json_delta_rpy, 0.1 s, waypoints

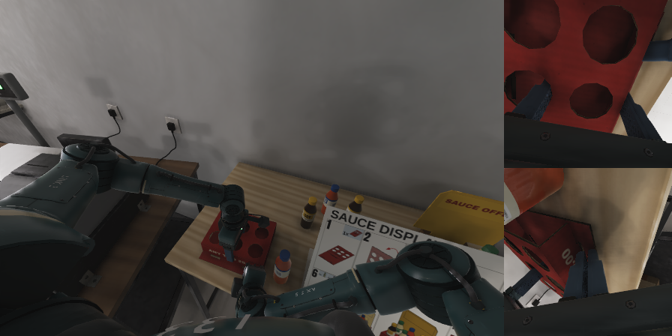R 332 143 19, 59 37 -71, -76 -5 -65, 3. L 393 207 35, -3 -1 -100, -100 -5 3, 78. Base. Camera 106 32 627, 71 30 -64, 39 -92 0

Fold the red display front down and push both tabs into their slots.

{"right": {"position": {"x": 3.3, "y": 1.0, "z": -2.9}, "rotation": {"roll": 0.2, "pitch": 0.1, "yaw": 0.1}, "grip": 0.06}, "left": {"position": {"x": -3.7, "y": -1.5, "z": -6.2}, "rotation": {"roll": 0.5, "pitch": -0.2, "yaw": -0.9}, "grip": 0.62}, "base": {"forward": -0.7, "left": 0.1, "turn_left": 0.0}}
